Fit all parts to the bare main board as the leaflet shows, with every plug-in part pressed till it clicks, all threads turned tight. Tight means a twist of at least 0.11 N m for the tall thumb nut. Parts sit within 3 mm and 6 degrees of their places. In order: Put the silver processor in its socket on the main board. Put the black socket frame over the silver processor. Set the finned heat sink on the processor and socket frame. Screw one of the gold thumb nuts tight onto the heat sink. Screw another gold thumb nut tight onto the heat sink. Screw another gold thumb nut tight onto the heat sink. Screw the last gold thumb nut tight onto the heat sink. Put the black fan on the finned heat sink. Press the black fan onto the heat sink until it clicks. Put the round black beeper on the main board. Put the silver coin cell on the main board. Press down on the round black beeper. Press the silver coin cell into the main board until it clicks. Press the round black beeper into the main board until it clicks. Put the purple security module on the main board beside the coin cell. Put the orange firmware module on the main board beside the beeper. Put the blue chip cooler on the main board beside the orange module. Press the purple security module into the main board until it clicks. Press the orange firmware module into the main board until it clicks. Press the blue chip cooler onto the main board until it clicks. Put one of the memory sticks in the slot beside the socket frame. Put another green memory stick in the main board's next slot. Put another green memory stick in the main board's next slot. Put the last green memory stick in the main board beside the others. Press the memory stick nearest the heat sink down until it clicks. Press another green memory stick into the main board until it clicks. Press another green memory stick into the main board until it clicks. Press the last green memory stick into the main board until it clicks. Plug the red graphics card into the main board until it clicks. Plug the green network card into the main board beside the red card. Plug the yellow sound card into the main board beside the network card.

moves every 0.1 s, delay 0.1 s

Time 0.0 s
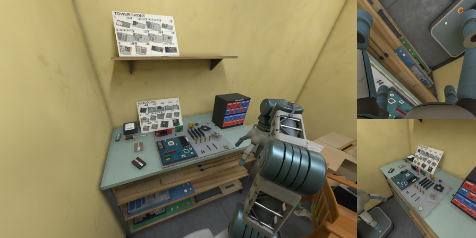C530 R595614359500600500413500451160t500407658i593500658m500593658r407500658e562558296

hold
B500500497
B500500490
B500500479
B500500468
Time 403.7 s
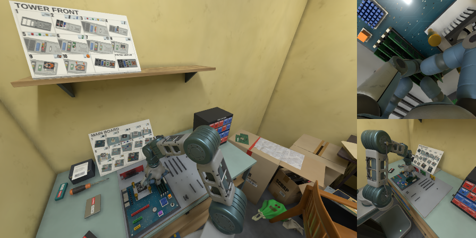C530 R468668359499600500450499586000t500505654i520500624m500521624r479500625e519565324

R498504504
R499501502t500487507
R499498501t500488506
R501495501t500489505
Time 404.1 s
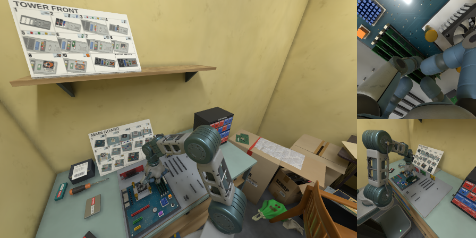C530 R468666359500600500450500587003t500498659i520500624m500521624r479500625e520565323

R505493504t500490504
R509492507t500499500
R507495506t500507496
Rt500510495
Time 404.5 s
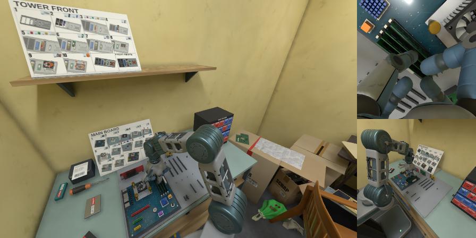C530 R470663361500600500450500587009t500492661i520500624m500521624r479500625e522564323

hold
R500500500
hold
R500503500
R500507499
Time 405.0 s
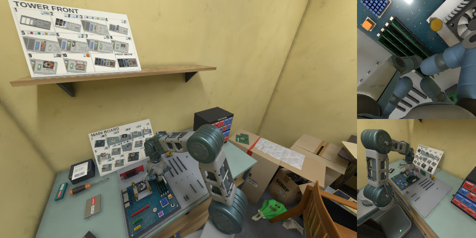C530 R470664361500600500450500586002t500500658i520500624m500521624r479500625e521565323

R500508499
R500506500
R500504500
R500504500
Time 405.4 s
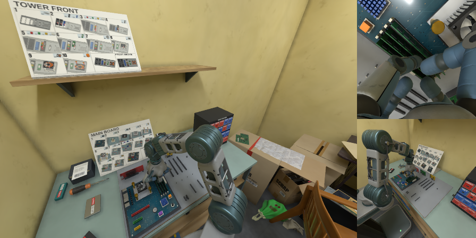C530 R471666361500600500450500586002t500500657i520500624m500521624r479500625e521565324

R500506499
R500509499
R500511500
R500514501t500497502
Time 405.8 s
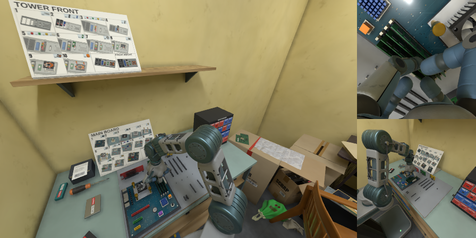C530 R470667361500600500450500586000t500503656i520500624m500521624r479500625e520565324

R500516502
R499517503
R498517504
Rt500492505
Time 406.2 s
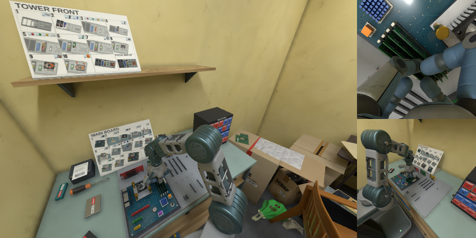C530 R471668360500600500450500586000t500507653i520500624m500521624r479500625e520565325

R497512505t500491506
R497507505t500490507
R497503505t500489507
R498500503t500488507
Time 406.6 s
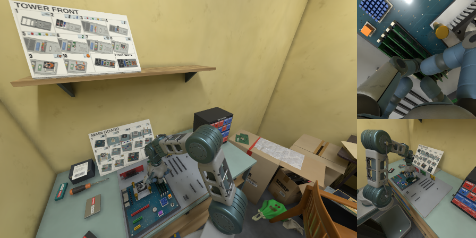C530 R471667360500600500450500587000t500503656i520500624m500521624r479500625e520565324

R499498501t500489505
R501495501t500490505
R505493504t500493503
R508492507t500502499
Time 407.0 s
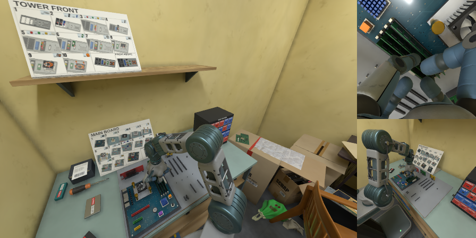C530 R471665361500600500450500586010t500492662i520500624m500521624r479500625e522564324

R507495506t500506497
Rt500508496
hold
Rt500503498
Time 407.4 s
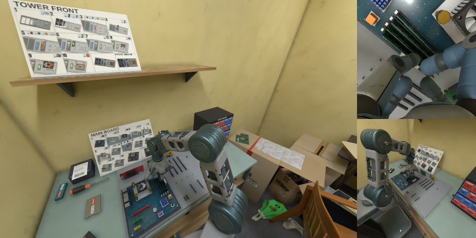C530 R473663363500600500450500587005t500497660i520500624m500521624r479500625e523564324

R500501500
R500504499
R500507498
R500507499
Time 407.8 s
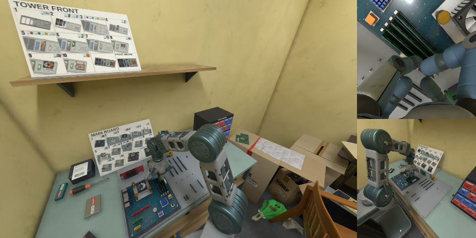C530 R473664363500600500450500586002t500500658i520500624m500521624r479500625e522564324

R501506500
R501505500
R500504500
R500506499
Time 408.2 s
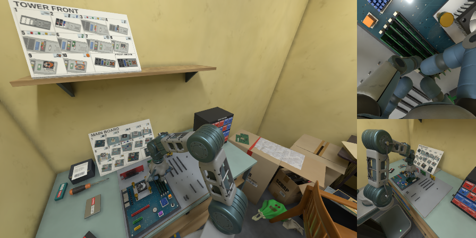C530 R473667362500600500450500587001t500501657i520500624m500521624r479500625e522565324

R500509499
R501512500
R500514501
R499516502t500495503
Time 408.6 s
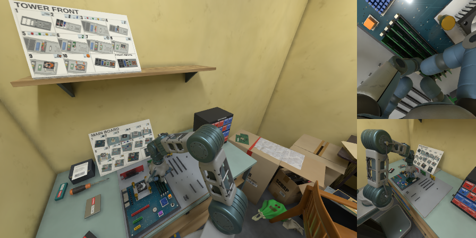C530 R473667362500600500450500586000t500505654i520500624m500521624r479500625e521565325

R499518503t500492505
Rt500491506
Rt500489507
R498512504t500488507
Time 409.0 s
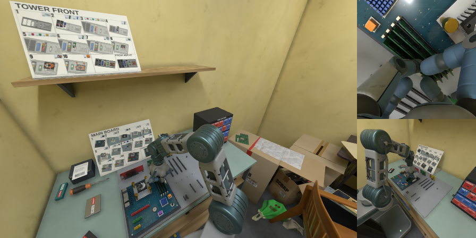C530 R473668362499600500450499586000t500506653i520500624m500521624r479500625e521565325

R498508504t500487508
R498504504t500488507
R498500503t500488507
R499498501t500489506
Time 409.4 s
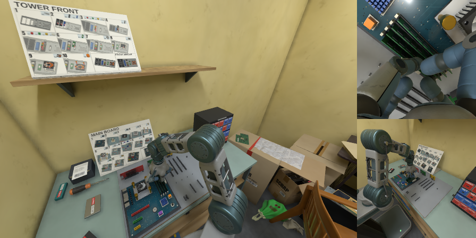C530 R473667362500600500450499587000t500501657i520500624m500521624r479500625e522564324

R501495500
R506493503t500492503
R509492508t500499500
R507495507t500507496
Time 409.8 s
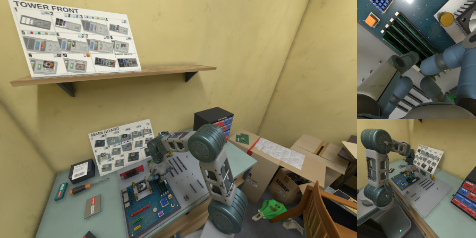C530 R475664363500600500450500586010t500491662i520500624m500521624r479500625e524564324

Rt500508496
Rt500507496
hold
hold
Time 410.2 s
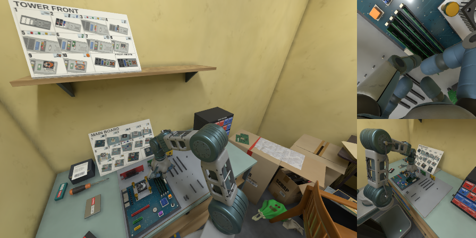C530 R476663365500600500450500587003t500499658i520500624m500521624r479500625e524564324

R500503499
R500507498
R500507499
R500506500e501504501
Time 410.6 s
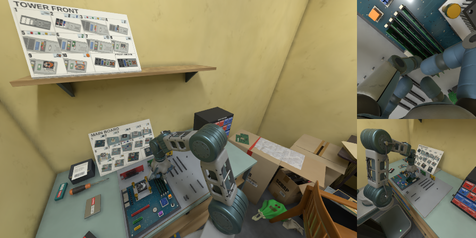C530 R476665364500600500450500586001t500500657i520500624m500521624r479500625e524564324

R500505500
R501504499
R500505499
R501508499t500498501
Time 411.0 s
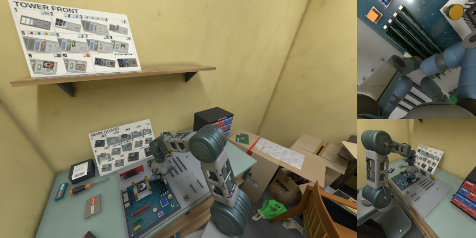C530 R476667364500600500450500586000t500502656i520500624m500521624r479500625e524565324

R501511500
R500513501
R500515501t500496503
R499516502
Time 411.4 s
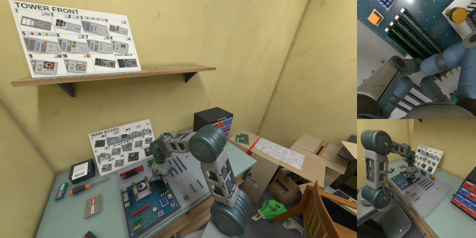C530 R476668364500600500450500586000t500506653i520500624m500521624r479500625e523565325

R499516503t500492505
R498514504t500490506
R498510504t500488507
R498506504t500487508
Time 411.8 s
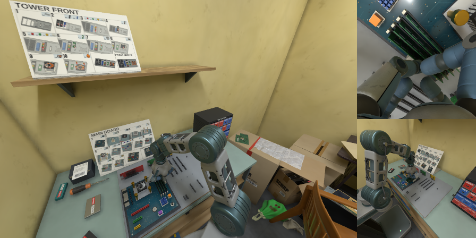C530 R476668364499600501450499586000t500507653i520500624m500521624r479500625e523565325

R498502503t500487508
R499499502t500487508
R500496501t500487507
R501493499t500488506
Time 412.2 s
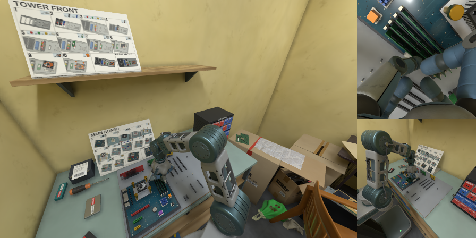C530 R476666364500600500450500587004t500498659i520500624m500521624r479500625e524565324

R501490499t500491504
R498487500t500503498
R490484503t500508496
R481484506t500509495
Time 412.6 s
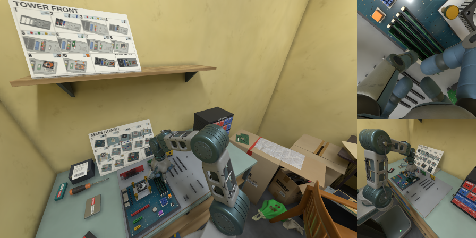C530 R474661364500600500450500586008t500494661i520500624m500521624r479500625e524564323

R472489509t500506497
R467495511
R470498510
R478498507
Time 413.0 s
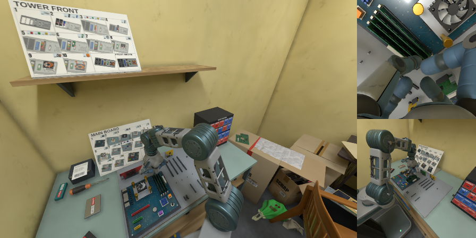C530 R462658368500600500450501586002t500500658i520500624m500521624r479500625e516566328

R489499503
hold
hold
hold
Rt500495502i502500504m500502504r498500504
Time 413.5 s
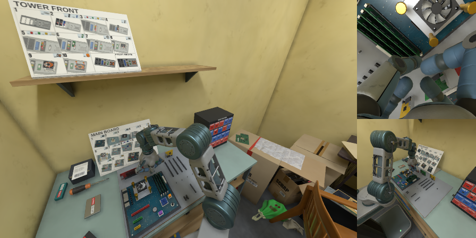C530 R459657369500600500450500587002t500500658i520500624m500521624r479500625e513567329

Rt500473509i516500521m500515521r485500521
Rt500440509i543500534m500543534r458500534
Rt500422501i561500530m500560530r440500530
Rt500433492i555500516m500555516r445500516
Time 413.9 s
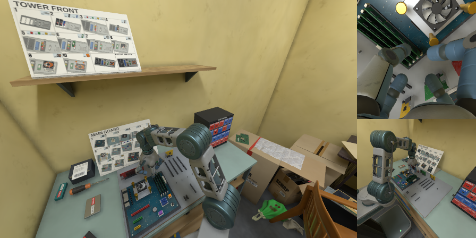C530 R459657369500600500450500586088t500447668i554500656m500554656r446500656e514567329

Rt500459490i535500503r464500503
Ri520500497m500520497r480500497
hold
Rt500499499
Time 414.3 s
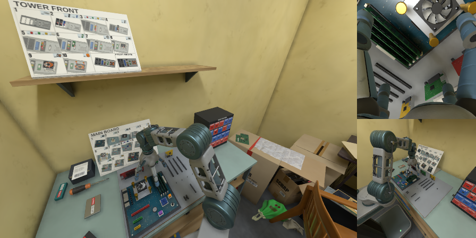C530 R459657369500600500450500586160t500407658i591500658m500590658r409500658e514567329

Rt500509500i495500500m500493501r504500500
Rt500529506i474500507m500474507r526500507
Rt500545506m500474506
Rt500545501i474500505m500474504r526500505
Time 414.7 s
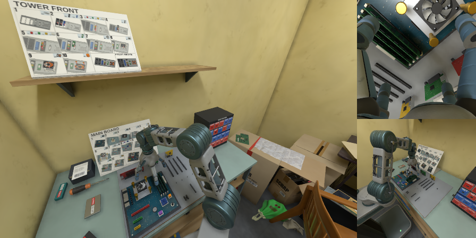C530 R459657369500600500450500586123t500432663i575500663m500574663r425500663e514567329

Rt500532496i474500502m500474501r525500502
Rt500519494i480500500m500477500r520500500
Ri483500499m500481498r517500499
Ri488500498m500486497r512500498
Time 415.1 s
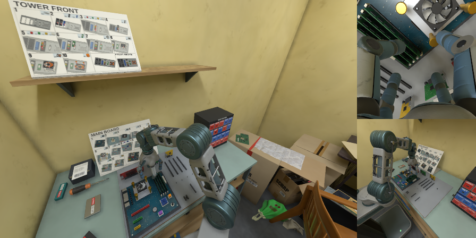C530 R459657369500600500450500586063t500466658i550500664m500547663r449500664e514567329

Ri490500497m500490497r510500497
Ri492500497m500491496r509500497
Ri492500497m500492496r508500497
Ri492500496r508500496
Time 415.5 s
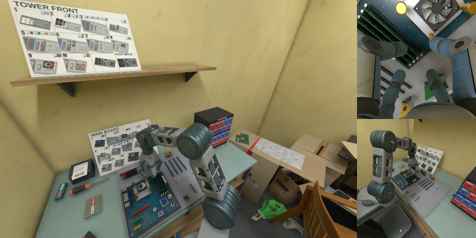C530 R459657369500600500450500586050t500467658i539500661m500536659r460500661e514567329

Ri493500496r507500496
R494498502500496500500t500503499i493500497m500497499r507500497
R484494504500490500500t500503500
R470490507501482501500t500502500m500498500
